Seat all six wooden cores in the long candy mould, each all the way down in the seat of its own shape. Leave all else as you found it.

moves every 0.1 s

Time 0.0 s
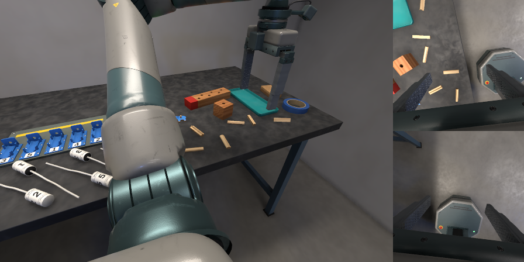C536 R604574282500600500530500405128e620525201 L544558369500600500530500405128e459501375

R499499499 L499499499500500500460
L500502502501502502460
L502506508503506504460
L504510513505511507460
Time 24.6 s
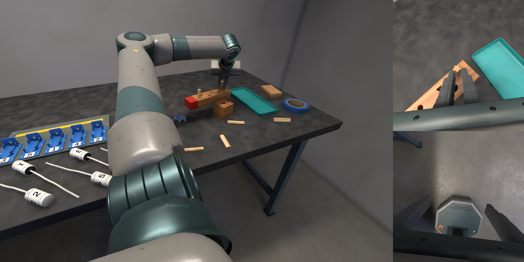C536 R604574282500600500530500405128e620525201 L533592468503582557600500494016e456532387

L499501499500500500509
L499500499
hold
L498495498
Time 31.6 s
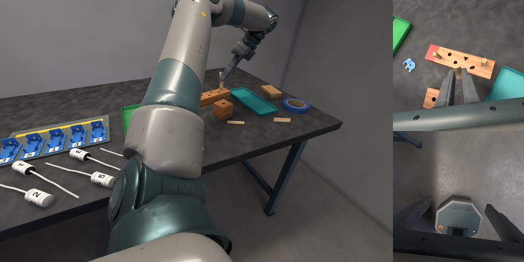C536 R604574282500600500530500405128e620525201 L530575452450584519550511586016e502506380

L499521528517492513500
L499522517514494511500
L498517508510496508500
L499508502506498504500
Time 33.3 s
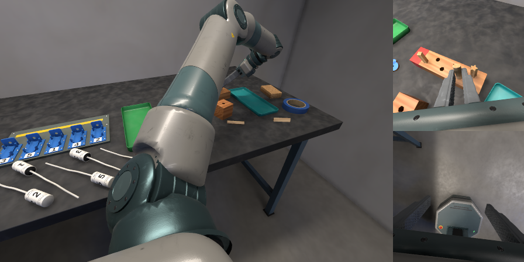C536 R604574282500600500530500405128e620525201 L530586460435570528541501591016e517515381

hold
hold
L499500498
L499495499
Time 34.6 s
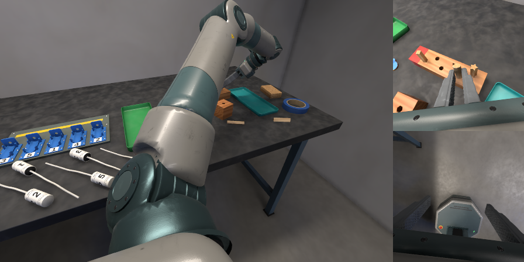C536 R604574282500600500530500405128e620525201 L530588459435571528541501591016e517516381

L500512499
L500510498
L500507498
L499503498
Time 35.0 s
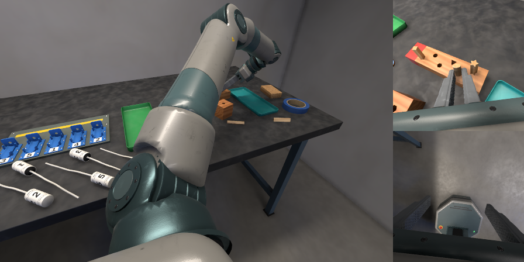C536 R604574282500600500530500405128e620525201 L530592459435571528541501591016e517517381

hold
hold
L499501498500499499510
L499501498500499499508
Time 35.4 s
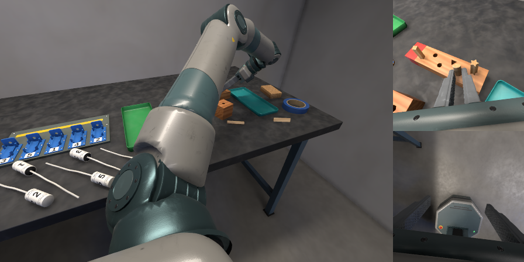C536 R604574282500600500530500405128e620525201 L530593459435571528540500592026e518518382

hold
L499498499500500500500
L500495498
L502486497
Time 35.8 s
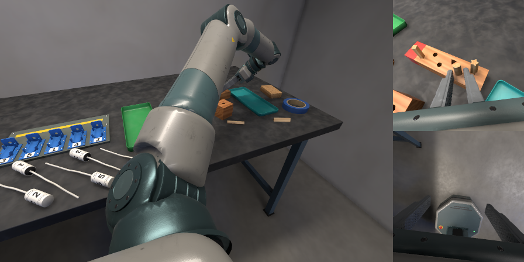C536 R604574282500600500530500405128e620525201 L530593459435571528540501592024e517518382

L507477495500501500500
L515472488498504498500
L524474481495508497500
L530482474492513495500e499478490
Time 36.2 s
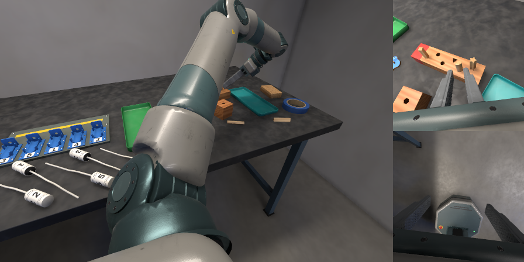C536 R604574282500600500530500405128e620525201 L536585455438573529545503589024e517513380

L534490471490516494540e497481491
L536496469489518493540
L537500469488519493540
L536502469488519492522
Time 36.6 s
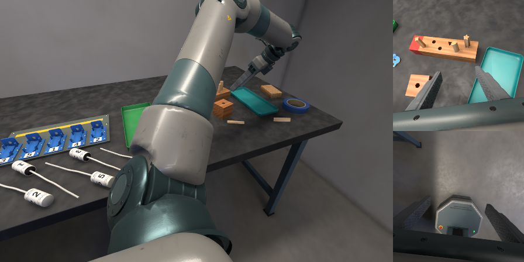C536 R604574282500600500530500405128e620525201 L549583446451581531564509576086e514506377

L536503469488519492500
L536504468488518492500
L536505468488518493500
L536505469488518493500
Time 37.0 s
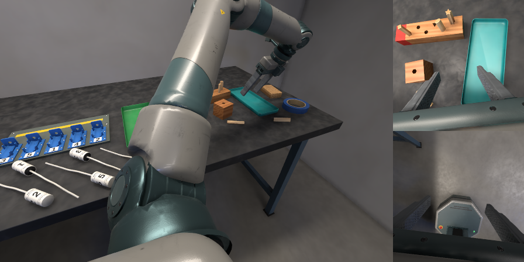C536 R604574282500600500530500405128e620525201 L561585435465589529580513559086e512504377

L535505469488519492500
L535506469488519492500
L535506469488519492500
L535507470488518493500
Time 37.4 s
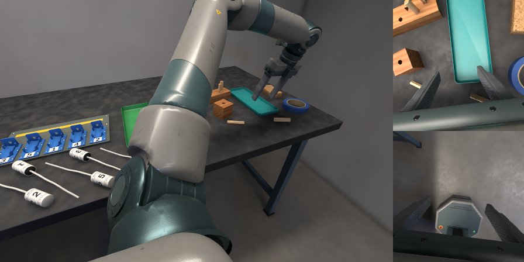C536 R604574282500600500530500405128e620525201 L573588425478595522592512537086e511504377

L535508470488519492500
L534510470488519492500
L533512471488519492500
L530514474488518492500
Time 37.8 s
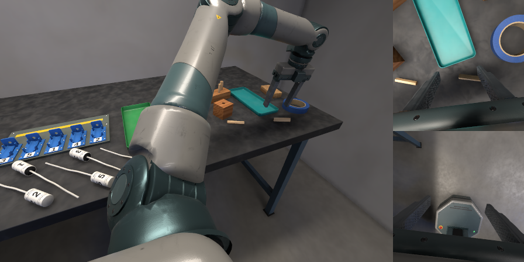C536 R604574282500600500530500405128e620525201 L584591416489599513598508517086e512508379

L525517477488518493500
L517518483490516493500
L510516489492513494500
L504510495495508496500
